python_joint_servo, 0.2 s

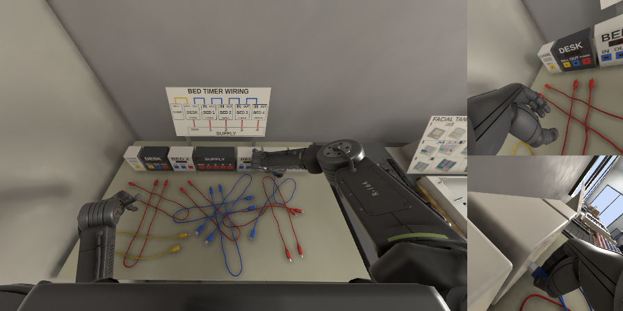R joints 74 15 -124 65 54 -78 154, 571 -204 46, 18 -5 -98, 19 -98 9, 9, tips 14 29 104, 14 52 106, 3 50 105, -10 43 101, -24 45 92. L joints -20 12 22 130 4 -79 37, 361 381 130, 9 -10 -99, -71 -70 0, 26, tips 12 -20 104, 18 -59 105, 3 -59 105, -10 -60 102, -23 -61 92. Torso joints 840. Base. Head 0 50. Camera 130 1 706, 64 0 -77, 0 -100 0
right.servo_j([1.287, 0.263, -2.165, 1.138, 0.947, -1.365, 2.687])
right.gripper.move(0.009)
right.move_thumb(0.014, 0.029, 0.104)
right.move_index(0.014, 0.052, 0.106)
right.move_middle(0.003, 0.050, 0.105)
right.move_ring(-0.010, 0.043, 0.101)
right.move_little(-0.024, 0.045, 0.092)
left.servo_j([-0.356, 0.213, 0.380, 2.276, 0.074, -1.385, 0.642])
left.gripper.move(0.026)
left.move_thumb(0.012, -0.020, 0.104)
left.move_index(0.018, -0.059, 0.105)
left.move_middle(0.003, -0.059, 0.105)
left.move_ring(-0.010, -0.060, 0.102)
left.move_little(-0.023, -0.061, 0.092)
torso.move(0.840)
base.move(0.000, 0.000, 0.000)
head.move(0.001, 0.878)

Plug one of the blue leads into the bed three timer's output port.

right.servo_j([1.281, 0.251, -2.161, 1.102, 0.951, -1.354, 2.666])
right.gripper.move(0.000)
right.move_thumb(0.016, 0.064, 0.084)
right.move_index(0.017, 0.027, 0.094)
right.move_middle(0.004, 0.039, 0.100)
right.move_ring(-0.010, 0.041, 0.100)
right.move_little(-0.023, 0.045, 0.092)
left.gripper.move(0.027)
left.move_thumb(0.013, -0.019, 0.104)
left.move_little(-0.023, -0.062, 0.092)
head.move(0.000, 0.878)
